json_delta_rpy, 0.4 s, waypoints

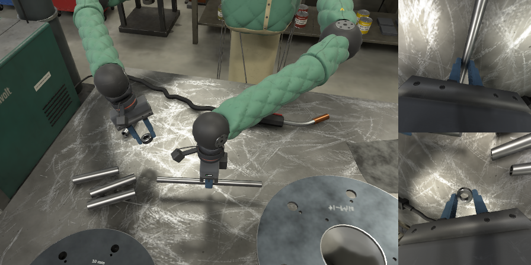R 935 -257 96, 2 32 -95, 55 -80 -26, 35. L 1021 -41 52, 1 0 -100, -99 -16 0, 17. Camera 1495 46 773, -66 -16 -73, -22 97 -1

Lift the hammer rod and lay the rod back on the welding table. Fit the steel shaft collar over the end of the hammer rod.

{"right": {"position": {"x": 21.2, "y": 7.1, "z": 28.4}, "rotation": {"roll": 16.5, "pitch": -3.7, "yaw": 6.0}, "grip": 0.23}, "left": {"position": {"x": -6.2, "y": 5.3, "z": 38.5}, "rotation": {"roll": -0.8, "pitch": 0.4, "yaw": -2.0}, "grip": 0.00}}
